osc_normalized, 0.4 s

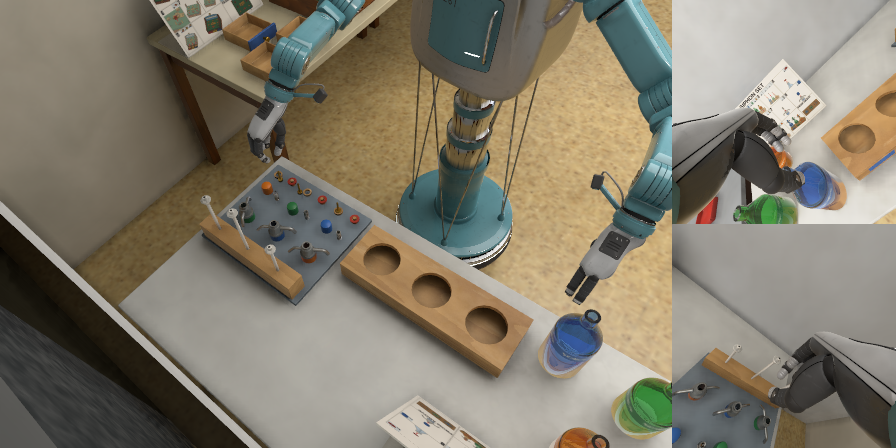R 691 -89 1078, 5 0 -100, 100 -2 5, 7, tips 15 30 123, 16 61 124, 6 43 73. L 484 577 1034, 1 0 -100, -99 -10 -1, 44, tips 15 -18 124, 24 -76 125, 6 -76 125. Base. Camera 1071 625 1896, -35 -46 -82, -72 69 -9

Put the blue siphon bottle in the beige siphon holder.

[0.000, 0.000, 0.000, 0.000, 0.000, 0.000, 0.74, -0.007, -0.045, 0.014, -0.010, 0.064, 0.015, -0.003, 0.000, 0.007, 0.057, 0.255, -0.089, -0.010, 0.005, 0.007, 0.08, 0.000, 0.000, 0.000, 0.000, 0.000, 0.000, 0.000, 0.000, 0.000, 0.000, 0.000, 0.000]
